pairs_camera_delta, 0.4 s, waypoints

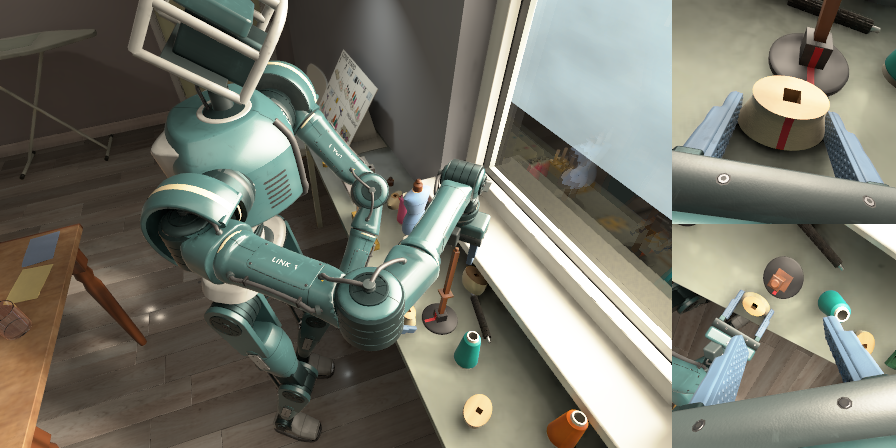R 245 58 822, 13 64 76, 85 32 -42, 68. L 188 247 1045, 89 17 43, 20 68 -70, 71. Base. Camera 941, -8 -70 -71

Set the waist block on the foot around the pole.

R: position x=+3 y=-3 z=+4 rotation rx=-0.4 ry=+3.5 rz=+5.2 grip=-28 | L: rotation rx=+0.0 ry=+0.0 rz=+0.0 grip=+19 | base forward=+0 left=+0 turn_left=+0.0
